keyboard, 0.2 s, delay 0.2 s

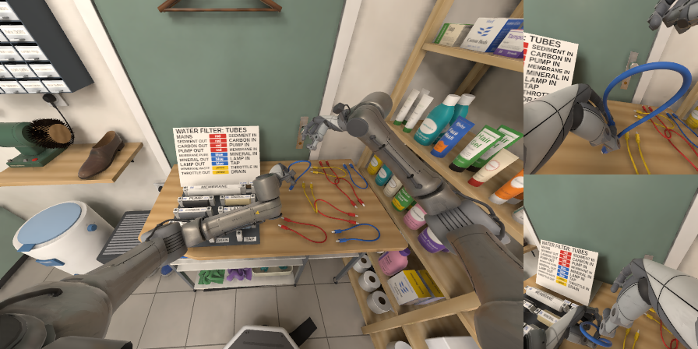R 160 360 548, -53 85 -7, -14 0 99, 20, tips 15 25 122, 17 76 124, 7 47 80, -11 43 71. L 132 535 542, 69 68 27, 30 8 -95, 1, tips 18 -39 122, 19 -63 123, 7 -49 68, -11 -46 60. Base. Head 3 43. Camera 1535, 0 69 73, 100 0 0

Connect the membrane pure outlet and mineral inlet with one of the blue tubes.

R> d33 f1 s2 j1 x1 L> a1 r6 s2 e2 j3 x1
